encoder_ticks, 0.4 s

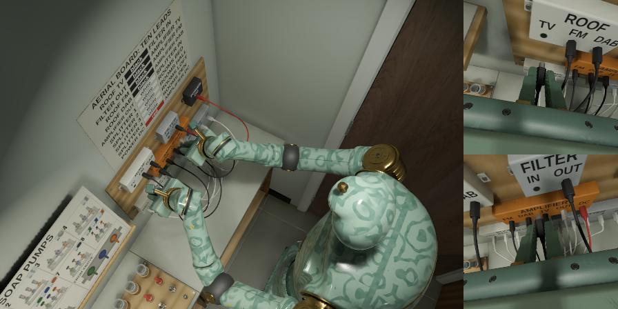R joints 58 -3 -31 90 44 -122 73, 624 -64 387, 70 0 -71, 1 -100 1, 14. L joints 56 7 -29 96 51 -121 71, 627 123 386, 71 -1 -70, -1 -100 1, 14. Torso joints 397. Base. Camera 191 357 1593, 22 -36 -91, -87 -49 -2
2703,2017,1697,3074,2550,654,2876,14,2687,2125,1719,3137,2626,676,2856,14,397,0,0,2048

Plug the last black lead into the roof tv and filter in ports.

2754,2022,1702,2993,2554,710,2835,0,2736,2137,1707,3064,2622,739,2813,0,397,0,0,2048
